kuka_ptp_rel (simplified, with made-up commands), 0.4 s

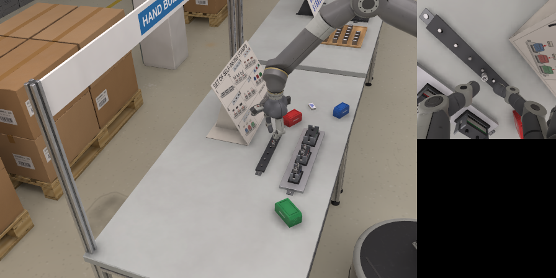R joints 30 58 -1 84 -15 42 47, 596 -338 943, 0 -7 -100, 8 -99 7, 23, tips 0 -24 176, 30 125 157, 0 22 178, -30 125 157. Torso joints 943. Base. Camera 1157 1015 2028, -17 -78 -60, -96 27 -7

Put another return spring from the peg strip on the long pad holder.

PTP_REL {A1 0.01, A2 2.37, A3 -0.10, A4 -0.73, A5 0.59, A6 -1.95, A7 0.55}
GRIP(22.8)
